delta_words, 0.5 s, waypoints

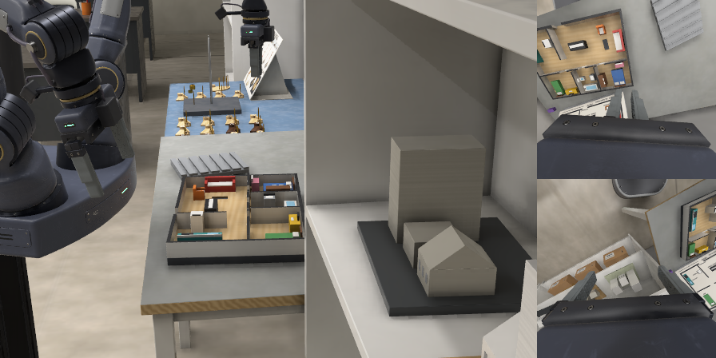R -252 370 1118, 23 96 15, 24 -21 95, 110. L -38 373 1890, -1 100 0, 24 0 97, 16. Base. Camera 709, -1 33 94, 100 2 0

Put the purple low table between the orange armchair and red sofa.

R near 1 L near 1 tipaway 0 B500544499
